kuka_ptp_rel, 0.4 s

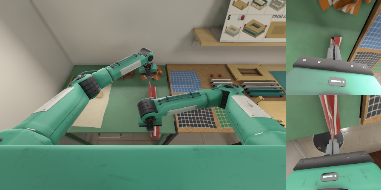R joints 61 22 -95 126 61 -102 105, 329 -49 904, 0 -15 -99, -1 -99 15, 3. L joints 65 4 -71 58 65 -84 50, 685 -49 903, -1 -14 -99, 0 -99 14, 3. Torso joints 727. Base. Head 0 55. Camera 128 0 1507, 57 0 -82, 0 -100 0

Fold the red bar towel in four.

R: PTP_REL {A1 4.81, A2 -10.58, A3 -8.88, A4 -10.03, A5 4.99, A6 1.31, A7 4.56}
R: GRIP(3.9)
L: PTP_REL {A1 -4.79, A2 5.98, A3 3.28, A4 3.19, A5 2.83, A6 6.32, A7 -5.29}
L: GRIP(3.9)
